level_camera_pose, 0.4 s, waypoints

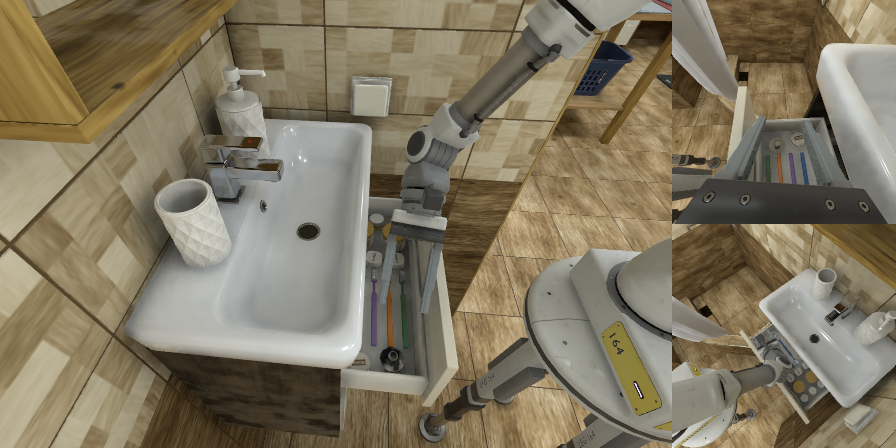R 104 468 266, -19 63 -75, -97 0 25, 53. Camera 1455, 0 74 68, 100 0 0
R526617317481563425403500525053

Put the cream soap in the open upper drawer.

R527596317479567428404500528080
